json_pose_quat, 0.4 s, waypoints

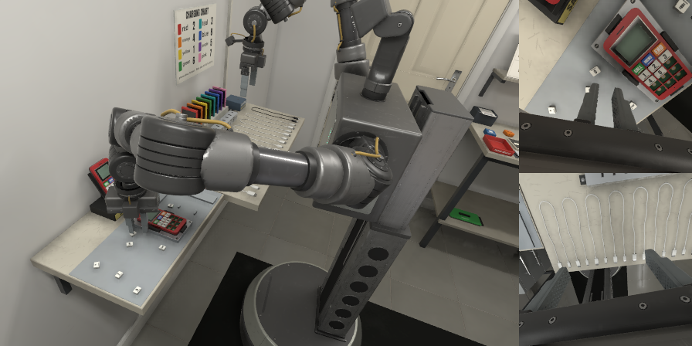R 422 -178 277, 0 0 -100, 0 -100 0, 110. L 552 333 47, -1 0 -100, -93 -38 1, 21. Base. Camera 208 790 645, 10 -80 -59, -96 -22 14
{"right": {"position": [0.422, -0.178, 0.277], "rotation": [0.000, -1.000, 0.000, 0.000], "gripper": 0.110}, "left": {"position": [0.552, 0.333, 0.047], "rotation": [0.003, 0.830, -0.557, -0.002], "gripper": 0.021}, "base": [0.000, 0.000, 0.000]}

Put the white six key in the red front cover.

{"right": {"position": [0.421, -0.178, 0.277]}, "left": {"position": [0.566, 0.359, 0.030], "rotation": [0.001, 0.882, -0.472, 0.002]}}
